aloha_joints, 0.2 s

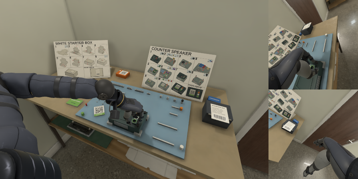R joints -11 130 22 114 104 -51 43, 500 -305 312, 0 0 -100, 100 0 0, 96, tips 15 -12 123, 21 106 124, 4 106 125, -13 107 122, -28 104 102. L joints 109 79 -119 130 78 -43 13, 431 246 101, 1 0 -100, -76 65 -1, 11, tips 15 -29 124, 15 -66 126, 6 -43 73, -10 -41 66, -21 -40 59. Torso joints 633. Base. Head 33 37. Camera 123 47 559, 67 43 -60, 54 -84 0
[1.901, 1.384, -2.071, 2.264, 1.357, -0.756, 0.231, 0.11, 0.015, -0.029, 0.124, 0.015, -0.066, 0.126, 0.006, -0.043, 0.073, -0.010, -0.041, 0.066, -0.021, -0.040, 0.059, -0.184, 2.269, 0.380, 1.997, 1.820, -0.891, 0.756, 1.00, 0.015, -0.012, 0.123, 0.021, 0.106, 0.124, 0.004, 0.106, 0.125, -0.013, 0.107, 0.122, -0.028, 0.104, 0.102, 0.633, 0.000, 0.000, 0.000, 0.575, 0.645]

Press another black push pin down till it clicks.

[1.888, 1.378, -2.077, 2.258, 1.352, -0.753, 0.231, 0.12, 0.016, -0.028, 0.124, 0.015, -0.066, 0.126, 0.006, -0.044, 0.074, -0.010, -0.040, 0.066, -0.021, -0.040, 0.059, -0.184, 2.269, 0.379, 1.996, 1.820, -0.891, 0.755, 1.00, 0.015, -0.012, 0.123, 0.021, 0.106, 0.124, 0.004, 0.106, 0.125, -0.013, 0.107, 0.122, -0.028, 0.104, 0.102, 0.633, 0.000, 0.000, 0.000, 0.573, 0.645]
